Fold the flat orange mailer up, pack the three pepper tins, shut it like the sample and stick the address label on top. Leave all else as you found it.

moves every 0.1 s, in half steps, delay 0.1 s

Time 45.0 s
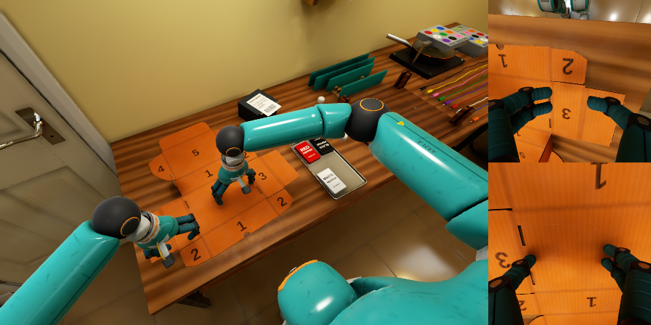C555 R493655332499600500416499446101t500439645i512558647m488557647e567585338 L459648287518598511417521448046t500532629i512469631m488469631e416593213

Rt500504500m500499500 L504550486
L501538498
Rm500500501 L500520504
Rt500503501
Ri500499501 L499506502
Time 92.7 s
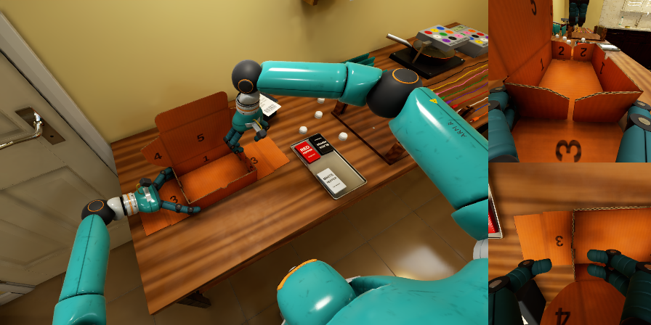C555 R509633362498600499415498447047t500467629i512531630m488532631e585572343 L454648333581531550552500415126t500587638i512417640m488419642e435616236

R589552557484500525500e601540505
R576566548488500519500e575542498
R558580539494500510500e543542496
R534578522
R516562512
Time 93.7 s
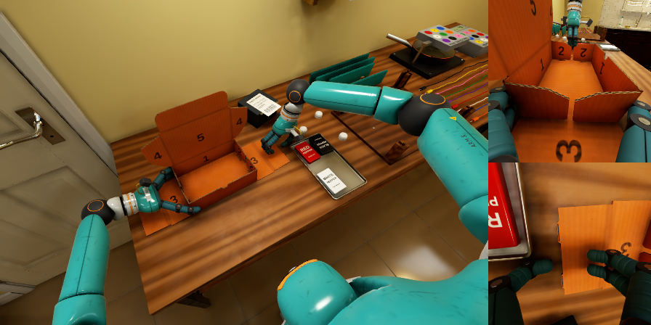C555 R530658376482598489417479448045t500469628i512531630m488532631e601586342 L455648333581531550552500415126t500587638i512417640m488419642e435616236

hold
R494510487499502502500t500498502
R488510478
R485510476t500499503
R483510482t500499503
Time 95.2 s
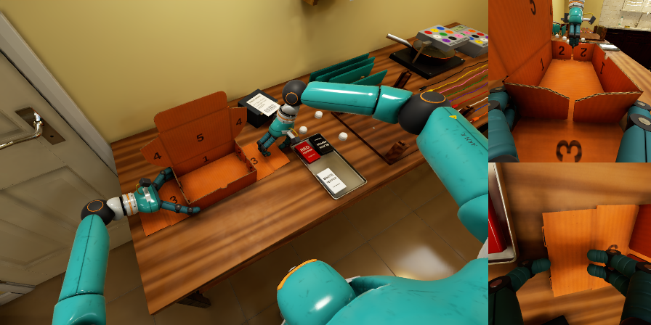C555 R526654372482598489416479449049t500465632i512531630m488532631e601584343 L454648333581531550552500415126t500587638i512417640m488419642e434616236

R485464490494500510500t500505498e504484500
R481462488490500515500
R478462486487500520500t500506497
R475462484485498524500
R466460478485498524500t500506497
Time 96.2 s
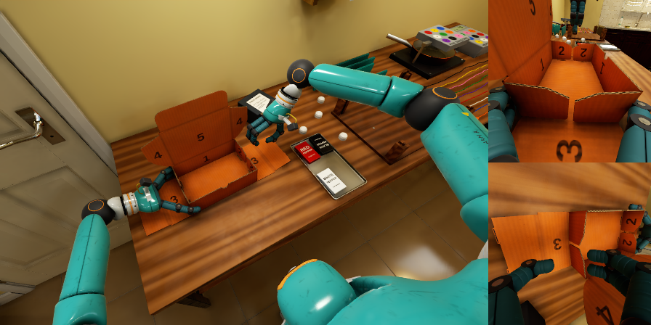C555 R511634363457587474426450456045t500469629i512531630m488532631e601582343 L455648333581531550552500415126t500587638i512417640m488419642e435616236

R433490460503500495500e446484503
R442494465504500493500
R490474494503500495500
R538450522502500497500
R542460524
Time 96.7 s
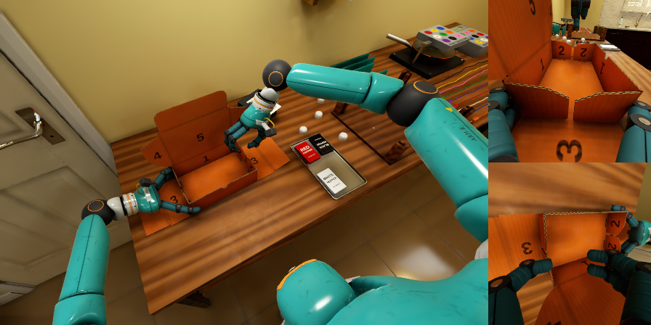C555 R501628357462589477423455454046t500468629i512531630m488532631e594577343 L454648333581531550552500415126t500587637i512417640m488419642e435616236

R518486509
hold
hold
hold
R500500500
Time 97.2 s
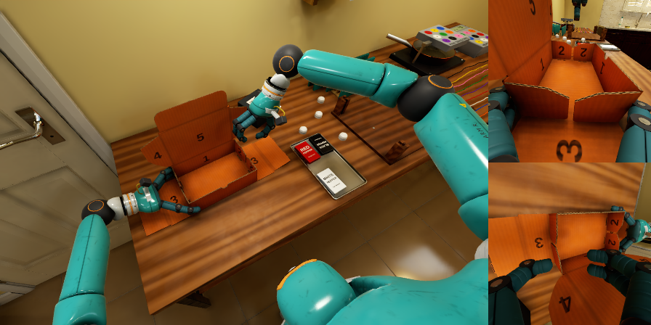C555 R505624359462590477423455454046t500468629i512531630m488532631e596576343 L454648333581531550552500415126t500587638i512417640m488419642e435616236

R499500497
R499498497
hold
hold
hold
R540508523 Lt500498502i500501501m500503502
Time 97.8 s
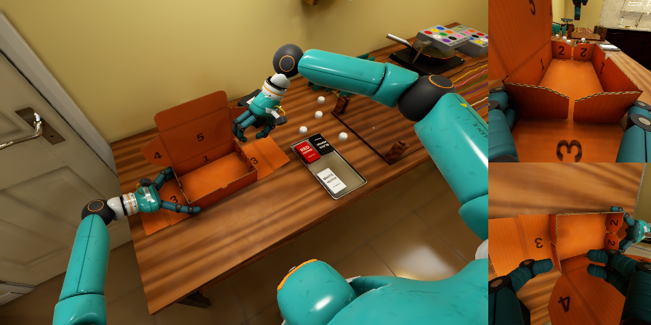C555 R505624358462590477423455454046t500468629i512531630m488532631e596576343 L454648333581531550552500415126t500587638i512417640m488419642e435616236

R580516549499500502500 Lt500499500i500500501m500500501
R597520560498500503500e565506494 Lt500501499i500499499m500499499
R594526557498500503500e559506493
R582544550498500503500e548516492 Le497494501
R572564543497500505500
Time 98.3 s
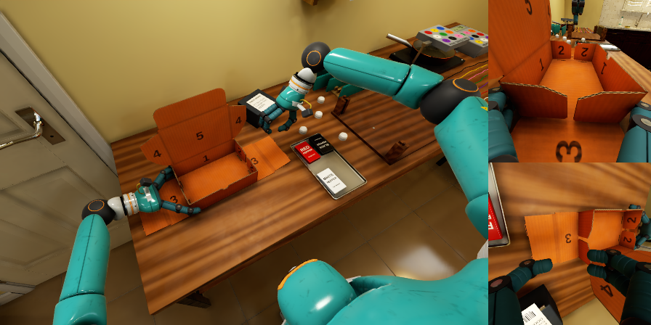C555 R527631372460588475424453454046t500468629i512531630m488532631e611578342 L455648333581531550552500415126t500590635i512414638m488417640e434616236

R556584535497500505500
R538596522498500503500 Lt500497502m500502501
R517562511
R505522503 Lt500496502i500503502
R500500500 Lm500503501
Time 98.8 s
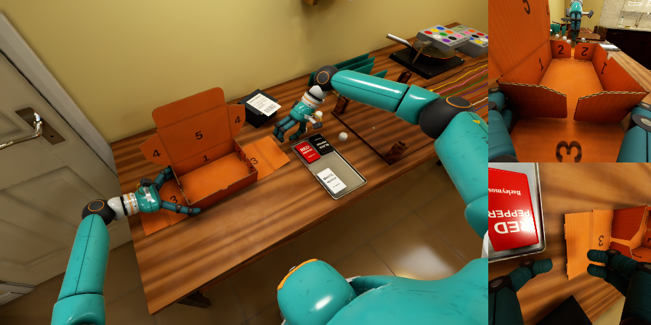C555 R536647378457586474426450455046t500468629i512531630m488532631e614587341 L454648333581531550552500415126t500590635i512413638m488416640e434616236

Lt500496503i500504503m500503502
Lt500500501i500500501m500499500
Lt500497502i500502501m500502501
Lt500496502i500503501
L501500498t500497502i500503501m500502501
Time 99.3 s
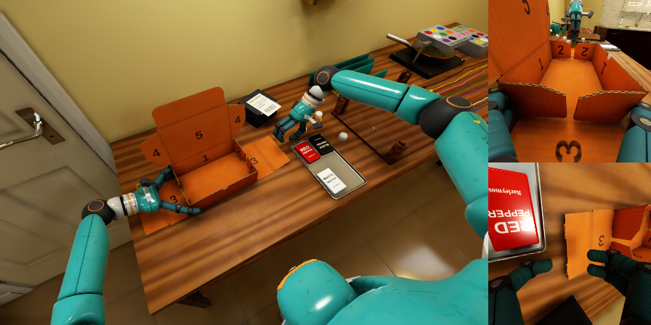C555 R536648377457587474426450455046t500468629i512531630m488532631e614587341 L454648333581531550552500415126t500590635i512413638m488416640e434616236

Lt500499500i500501500m500501500
Lt500499501i500501501
Lm500501501
Lt500495503i500504503m500503502
Lt500493504i500507504m500505503
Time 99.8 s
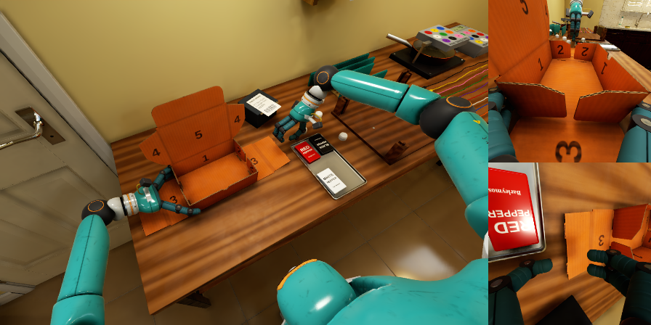C555 R536648377458587474426450455046t500468629i512531630m488532631e614587341 L455648333581531550552500415126t500591635i512411637m488415640e434616236

Lt500495503i500505503m500503502
R490506494509500487500 Lt500498501i500502501m500502501
R475516484521502464500 Lt500500501m500501500
R469528482523502460500e452474512 Lt500501500i500500499m500500499
R476538489518500471500
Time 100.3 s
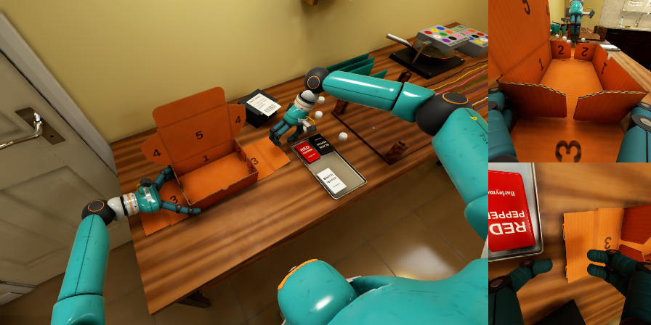C555 R532651375475596485418471451046t500468629i512531630m488532631e608583342 L455648333581531550552500415126t500592635i512412637m488416640e434616236

R490542496510500485500 Lt500499500m500499500
R497542498504500493500 Lt500498501m500500501
R501528498 Lt500495503i500504503m500503502
R501512498 Lt500492505i500507505m500507504
Rt500499501 Lt500492505i500508505m500508504
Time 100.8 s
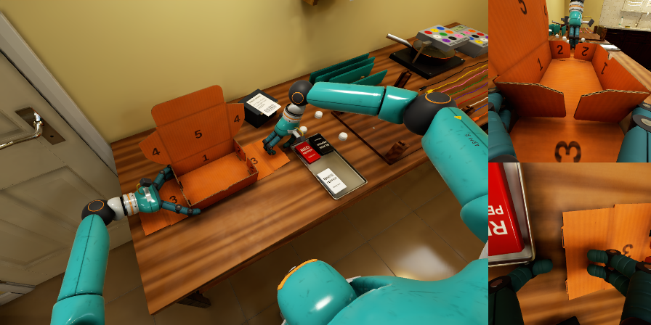C555 R531658375482598490416479450045t500469629i512531630m488532631e604585342 L455648333581531550552500415126t500591635i512411637m488415640e434616236

Lm500506503
R499508497 Lt500497502i500503502m500503502
Rt500498502 Lt500498501m500502501
R498508496 Lt500499500i500500501m500501500
R489506488 Lt500501500i500501500m500500499
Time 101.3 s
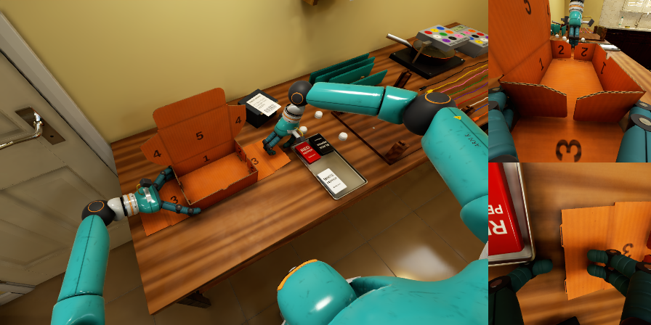C555 R531658375483598490416480450045t500469628i512531630m488532631e604585342 L455648333581531550552500415126t500590636i512413639m488416641e434616236

R480506480 Lt500501500i500501500
R477506480t500499502 Li500501500
R481506485 Lm500500501
R486506489t500499502 Lt500498501m500500501
R491506492t500499502
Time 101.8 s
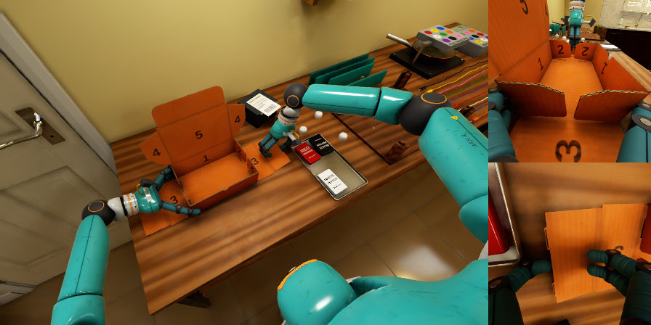C555 R527658372483598490416480450047t500467629i512531630m488532631e602586343 L455648333581531550552500415126t500593634i512411637m488414639e434616236

R494504494t500500502
R496502495t500501502
R496496495t500502502 Lt500497502
R498490496t500502502 Li500503502m500502501
R498482496 Lt500496502m500503501
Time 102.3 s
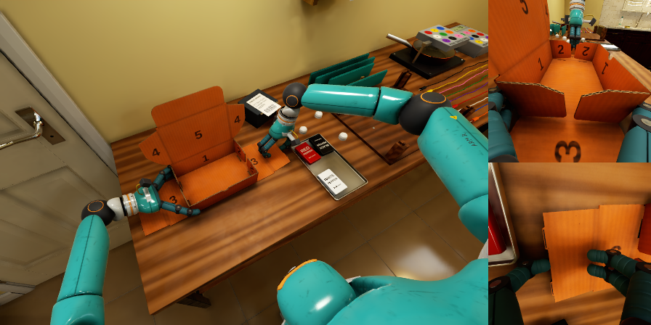C555 R527657371483598490416480450048t500466631i512531630m488532631e602585343 L454648333581531550552500415126t500593634i512411637m488414639e434616236

R495474497t500503500
R493468496498500503500t500503499 Lt500496503i500504502
R492466495497500505500 Lt500494505i500507504m500504503
R490466494495500508500t500503498 Lt500490506i500509505m500507504
R487466491491500513500t500503498 Li500508504
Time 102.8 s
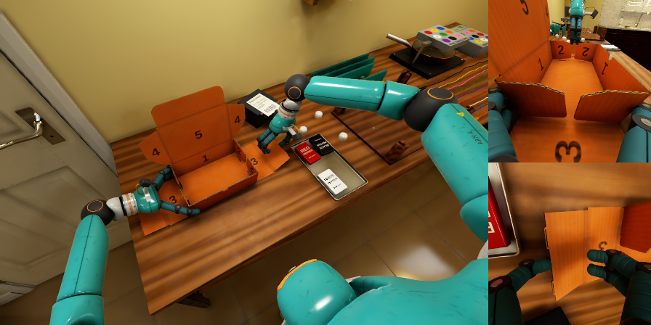C555 R525649370479597488417475450047t500467631i512531630m488532631e603582343 L454648333581531550552500415126t500591635i512413638m488416640e434616236

R483464489487500520500t500503498 Lt500494503i500504502m500504501
R480464487485498524500 Lt500499501i500501501m500501500
R473460483486498522500e507496500 Li500499500
R462458478487500520500 Lt500501500
R453458473490500515500 Lm500499500
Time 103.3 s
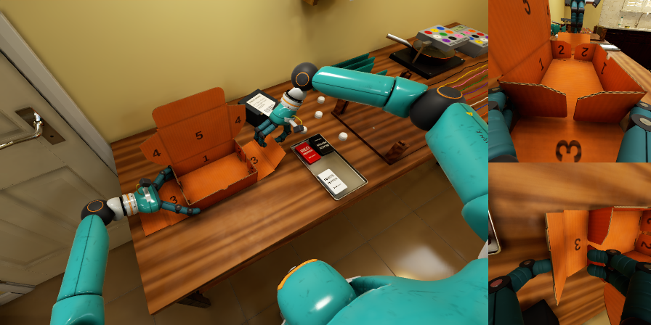C555 R518638366461589477423455454046t500469629i512531630m488532631e605582343 L454648333581531550552500415126t500591635i512412638m488416640e434616236

R448462467494500510500 Li500501501
R442470465
R438480463501500498500t500501500 Lt500498501i500502501
R435490461503500495500t500500501 Lt500499501
R442494465504500493500e450486501 Li500502501m500501500
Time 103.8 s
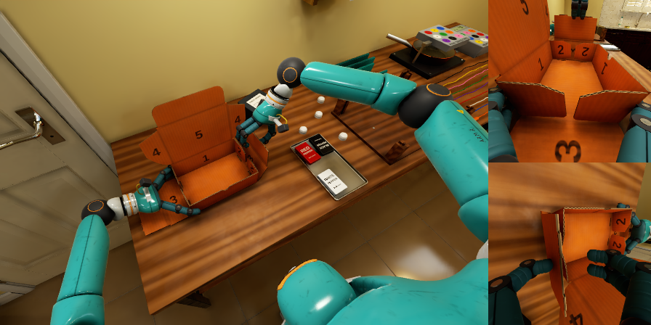C555 R503631357459588475425452455045t500469629i512531630m488532631e596580343 L454648333581531550552500415126t500592634i512411637m488414640e434616236

R488474492503500495500e486474500
R543452525502500497500t500500501
R581468547500500500500
R593502555499500502500 Lt500498501
R595520559498500503500
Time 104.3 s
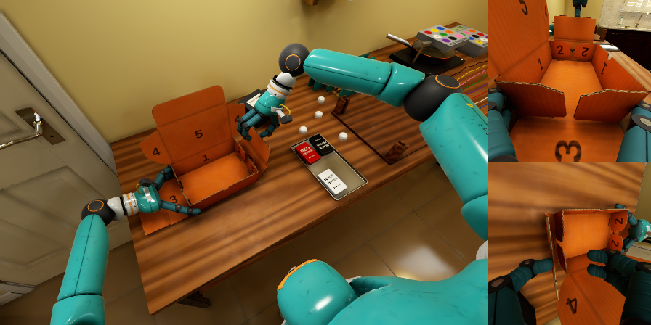C555 R514625363461589477423455454046t500468630i512531630m488532631e603576343 L455648333581531550552500415126t500593634i512410637m488414639e434616236

R590526555498500503500t500500499e558508492
R585544552498500503500e549514491
R575564546498500503500e536526492 Lt500497502
R557588534497500505500e523540493 Li500503502m500501501
R535592523 Lt500496502i500504502
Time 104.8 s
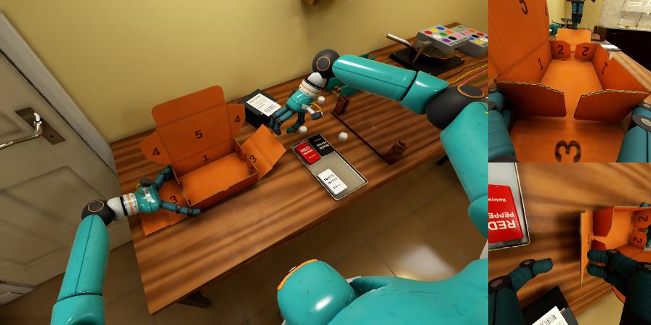C555 R534639376458587474425451455046t500468630i512531630m488532631e614582341 L455648333581531550552500415126t500593634i512410637m488414639e434616236

R517562511499500502500 Lm500502501
Lt500497502
Lt500496503i500505503m500504502
Lt500493505i500507504m500505503
hold
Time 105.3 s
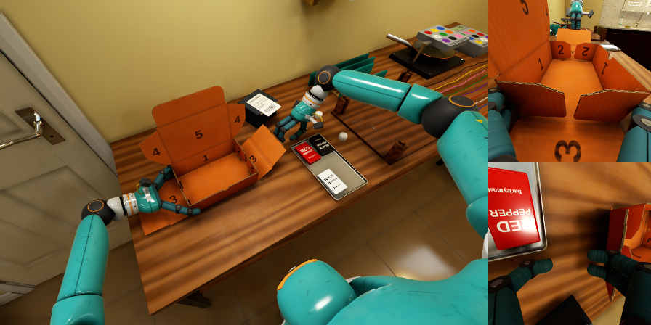C555 R537647377457586474426450456046t500468630i512531630m488532631e614586340 L454648333581531550552500415126t500591635i512412638m488415640e434616236

Lt500495503i500505503m500503502
Lt500498501i500502501m500501501
R498500499 Lt500500499i500501500m500501500
R472506484 Li500499500m500501500
R440512464500502500500 Lm500500499
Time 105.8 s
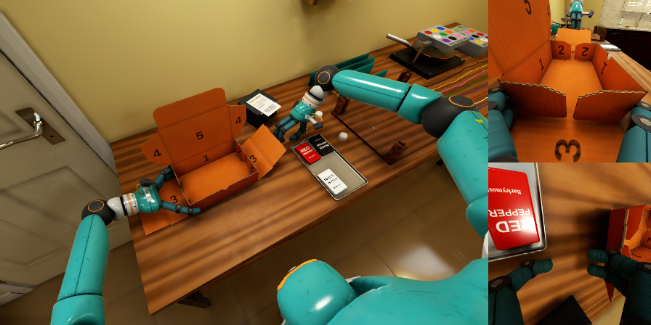C555 R534648376457586474426450456046t500468630i512531630m488531631e614587341 L455648333581531550552500415126t500591635i512412638m488415640e434616236

R423502453 Lt500497502i500502501m500502501
R420486454 Lt500494504i500507503m500505502
R420472454m500499499e460486507 Lt500491506i500510505m500507504
R423464453 Lt500491506m500507504
R430470458 Li500506503
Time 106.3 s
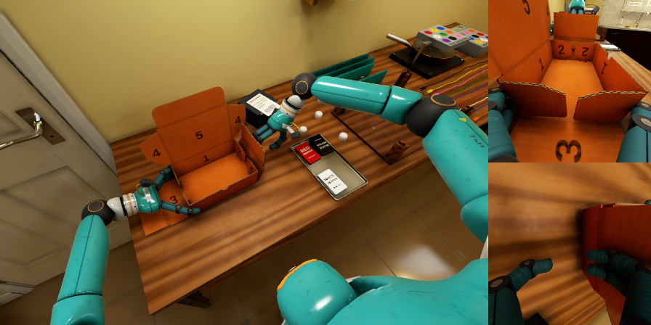C555 R513643363457586475425450456045t500468630i512530630m488530630e604585342 L454648333581531550552500415126t500588637i512415639m488418641e434616236

R438488463 Lt500497502i500503501m500502501
R448508469503500495500 Lt500499500i500500501m500501500
R458526476505500492500i500501501m500501501 Lt500501500i500499500m500500499
R473526483504500493500i500503502m500503502 Lt500501499
R488518492i500504502 Lt500501499m500499500
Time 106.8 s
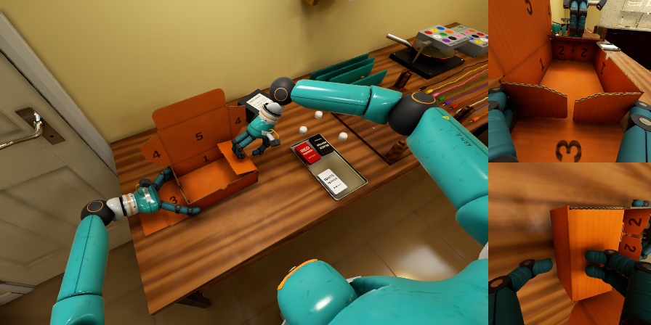C555 R501644356460589477424453455044t500468629i512529630m488529630e594586343 L454648333581531550553500415126t500589636i512413638m488417640e434616236

Ri500504502m500503502 Lt500501499i500501500
R503504502501500498500m500502501 Lt500499501i500502501m500501501
R502506501t500504500 Lt500496503i500505503m500505503
R494516494504500490500t500506500i500501500m500499500
R484530488510500480500i500500499m500499500 Lm500504502
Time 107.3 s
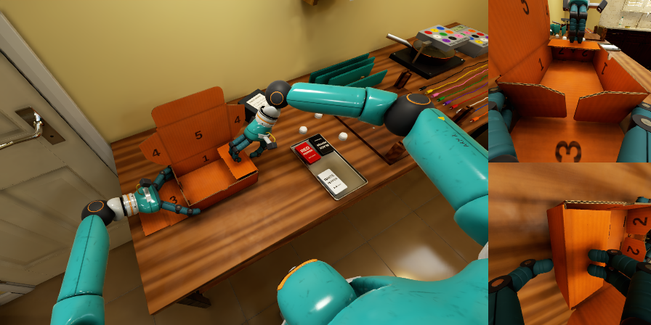C555 R500646356462590478422456455043t500471630i512533631m488532631e592586343 L454648333581531550553500415126t500591635i512413638m488416640e434616236

R486536489514500474500t500504500 Lt500497502i500503502m500502501
R495534497516500472500t500501500i500499500e450484497 Lt500498501i500501501m500501500
R502530501516500472500t500502499i500497500m500497500
R505526503516500475500 Lt500499500m500501500
R507518504514500478500 Li500502501m500500501
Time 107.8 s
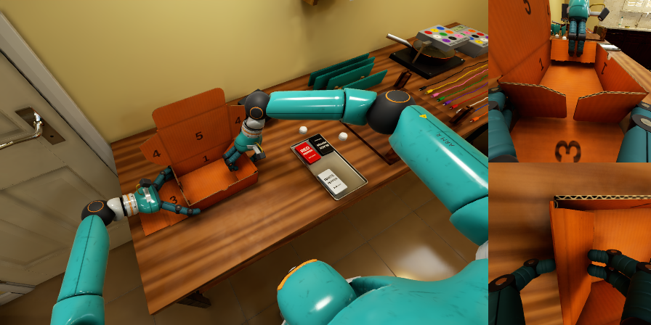C555 R499654355485598491415482450040t500474629i512531630m488531630e579583342 L454648333581531550552500415126t500591635i512412638m488416640e434616236

R507514504510500480500 Lt500499501m500501501
R507510504507500485500i500498500 Lt500497503i500504502m500503502
R507508504506500490500t500501500m500498500 Li500503501
R507504504504500493500 Lt500497502i500501501m500502501
R507502504t500501500m500498500 Lt500498501m500501500
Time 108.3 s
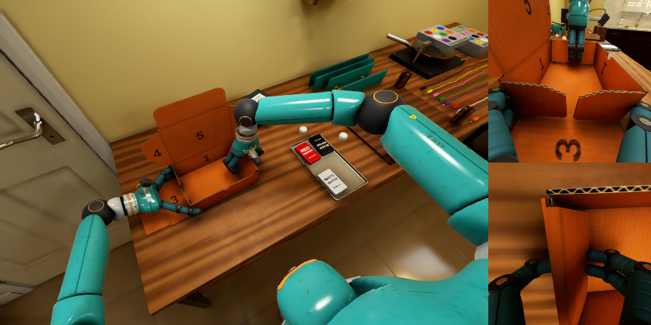C555 R501656356497600498414496449037t500475629i512529630m488529630e574582341 L455648333581531550552500415126t500591635i512413638m488416641e434616236

R505500503 Li500500501
R505498503i500498499 Li500501500m500501500
Rm500498499 Lt500500499m500499500
R500498500t500501500 Lt500499500i500501500m500500501
Li500499499m500496497
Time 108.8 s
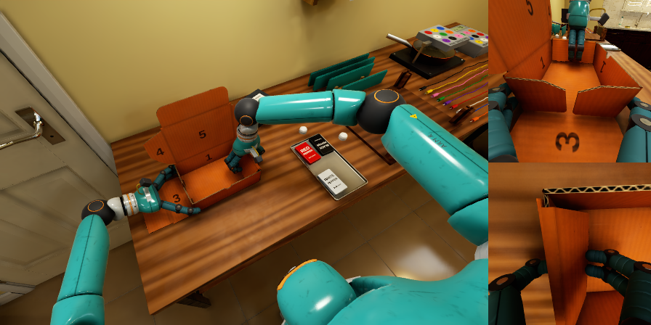C555 R502656356497600498414497449036t500475629i512528630m488528630e575582341 L455648333581531550552500415126t500590635i512413639m488415640e434616236

R500500500t500502499i500498500m500498500 Lt500499501
Rt500503499m500497500 Lt500500501i500498499
R500500500i500497500
Rt500504499i500497499m500496499
Rt500504498i500496499 Lm500499500
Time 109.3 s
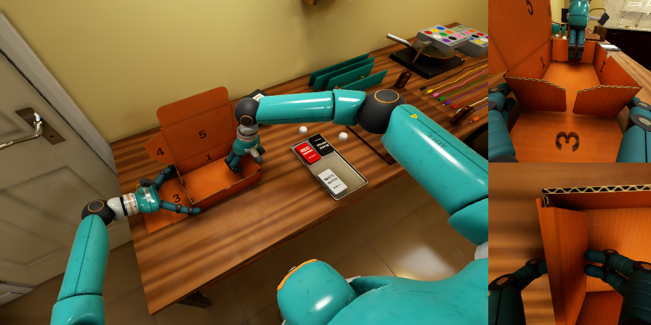C555 R502656356497600498414496449034t500476629i512527630m488527630e575582341 L455648333581531550552500415126t500590636i512411637m488412637e434616236

R500502500t500505498i500496499m500496499
Rt500505498i500496499m500495499
Rt500505499i500496499
Rt500505499i500495499m500495499
Rt500505498m500495498
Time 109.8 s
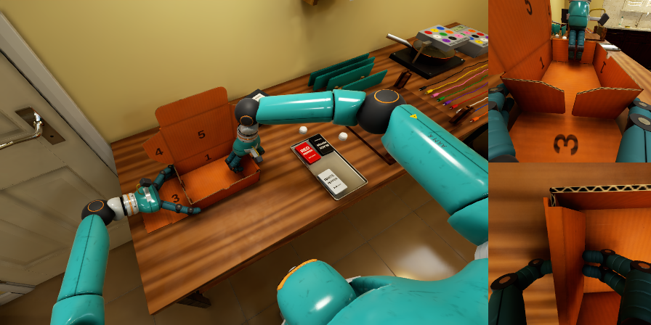C555 R502656356497600498414496449026t500480628i512524629m488523630e575582341 L455648333581531550552500415126t500590636i512411637m488411637e434616236

Rt500506498i500495499m500494498
Rt500506497i500494498m500494498
R498498499t500507497i500494498
R498496499t500508497i500493498m500494498
R498498499t500508497m500493498
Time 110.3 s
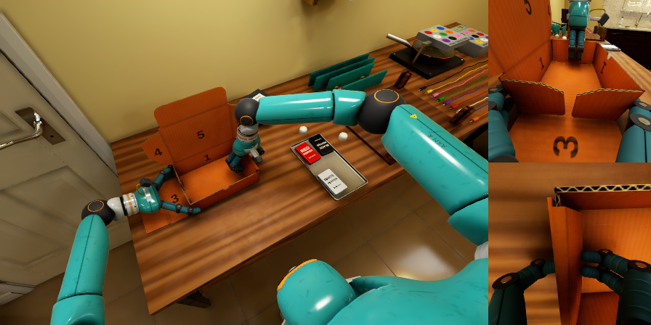C555 R502656356497600498414496449021t500483628i512521629m488521629e575582341 L454648333581531550552500415126t500590636i512411637m488411637e434616236

R500502500t500509496i500492497m500492497
Rt500510496i500491497 Li500501501
Rt500510495i500491496m500491497 Li500502501
Rt500511495i500490496
Rt500511494m500490496 Lt500499500
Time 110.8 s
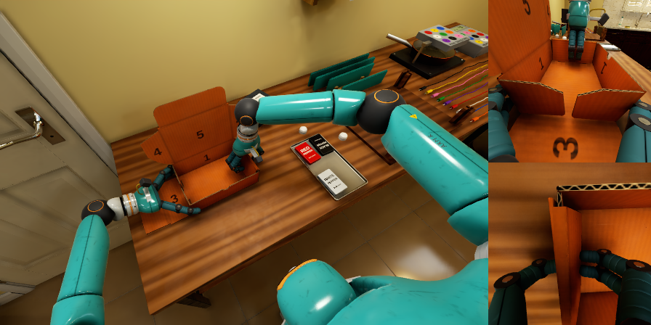C555 R502656356497600498414496449019t500484628i512520630m488519630e575582341 L454648333581531550552500415126t500590636i512410637m488411637e434616236

Rt500512494i500490496m500490496 Lt500499500
Li500503501
Rt500513493i500490495m500490496
Ri500490495m500490496 Li500504502
Rt500512493i500490495m500490496
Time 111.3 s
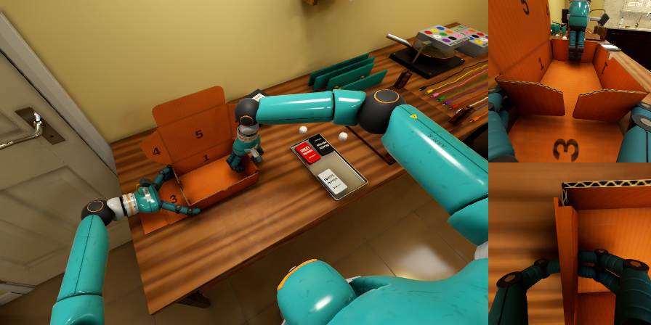C555 R502656356497600498414496449011t500487628i512516629m488516629e575582341 L454648333581531550553500415126t500591635i512410636m488411637e434616236

Rt500512493i500490496 Lt500498502
Rt500512493m500491496 Li500504503
Rt500512493i500491496 Lt500497502
Rt500512493m500492497
Ri500492496m500492497 Lt500496503
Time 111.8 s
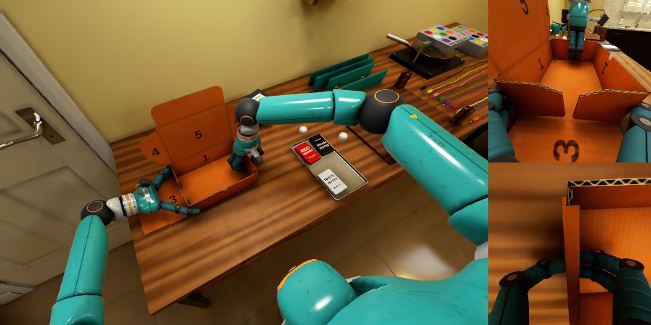C555 R502656357497600498414497449005t500490627i512512628m488512628e575582341 L454648333581531550553500415126t500591635i512410636m488411637e434616236

Rt500512493i500491496m500492497 Li500505504
R497500498m500491496 Lt500496503i500506504
R497502498t500513492
R497504498 Li500507504
R497506498 Lt500495503
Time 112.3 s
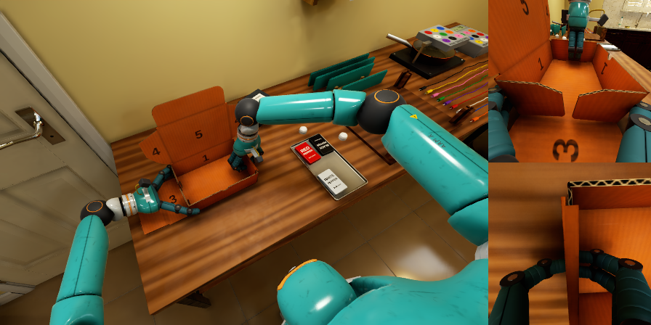C555 R502656357497600499414497449004t500490628i512512629m488512629e575582341 L454648333581531550552500415126t500591636i512410636m488411637e434616236

Li500508504
R497508498
hold
hold
R497506498t500508495i500494497m500494497 Li500507504
R497504498t500502499i500498499m500498499
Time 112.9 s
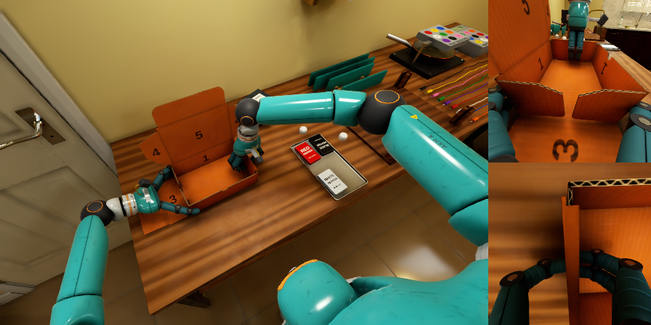C555 R502656357497600499414497449004t500490627i512512629m488512629e575582341 L454648333581531550552500415126t500590636i512411637m488411637e434616236

R497506498t500499500i500501500m500501500 Lt500495503
Rt500498500i500503500m500503500 Li500508505
Rt500497500i500504500m500504500
R498502499t500494500i500506500m500506500
Rt500484502i500514501m500514501
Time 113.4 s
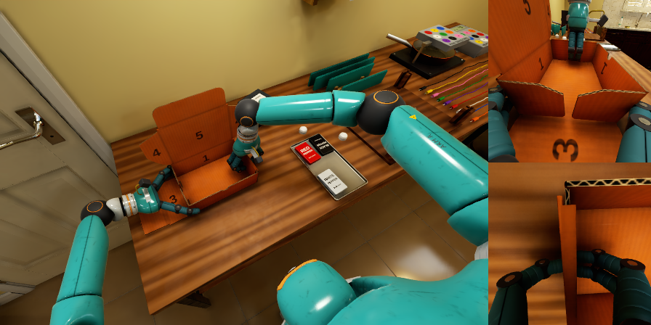C555 R502657357497600498414496449012t500486628i512515629m488515629e575583341 L454648333581531550552500415126t500589636i512412638m488411637e434616236

R499502497t500479501i500515501m500515501
Rt500483502i500511501
R502502501t500493502m500506501 Lt500497502i500506503
Rt500500501
hold
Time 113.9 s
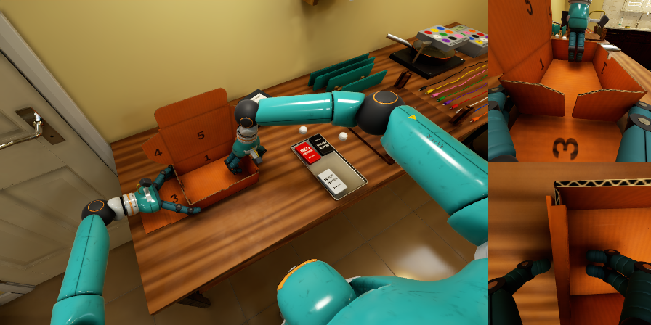C555 R502657356497600498414496449047t500465630i512530630m488530630e575583341 L455648333581531550552500415126t500589637i512412638m488411637e434616236

R500496500t500502499
R503476499499502502500 Li500505502
R504452500
R503434502498502503500 Li500504502
R500430500e511460505
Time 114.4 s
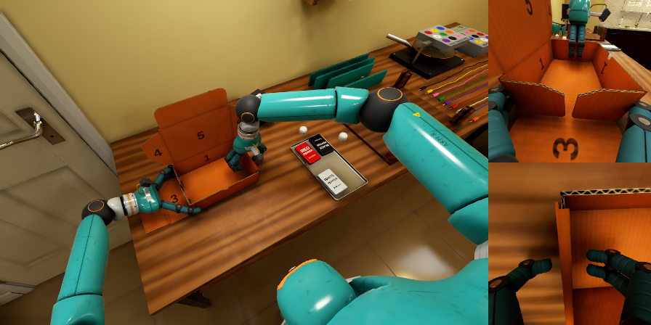C555 R502650356496600498414495450045t500468629i512530630m488530631e577578341 L455648333581531550552500415126t500589637i512413638m488411637e434616236

R492438495497500505500e503464502 Lt500497501
R478454486496500507500 Li500504502
R460474477495500508500 Lt500498501
R453494473495500508500
R469502482496502507500 Li500503502
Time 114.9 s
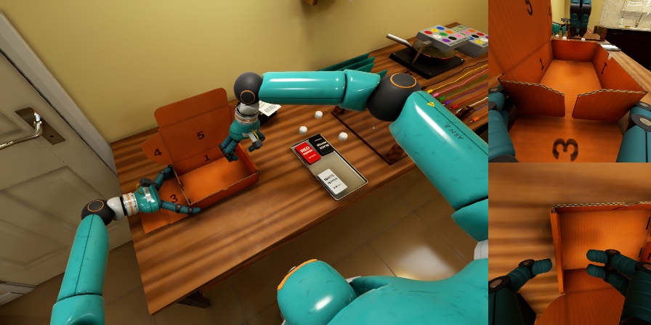C555 R496638353490599494414488451045t500468629i512530630m488530631e574574341 L455648333581531550552500415126t500589636i512412638m488411637e434616236

R489500495
hold
Li500503502
R498504499 Lt500499502
R499516497500498500500 Lt500499501
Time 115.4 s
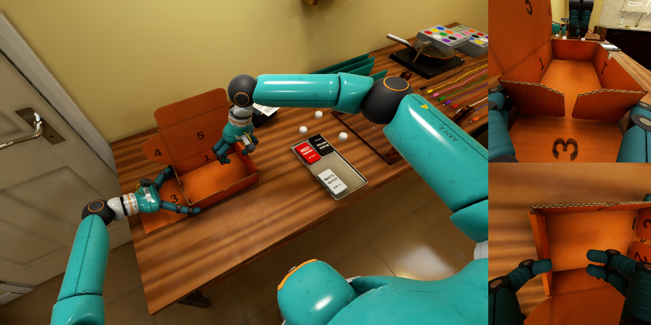C555 R493638352488599493414486452045t500468629i512530630m488530631e574574341 L455648333581531550552500415126t500589636i512412638m488411637e434616236

R499528497501498498500
R500528500
R500520500
R502526501
R500530500t500499502
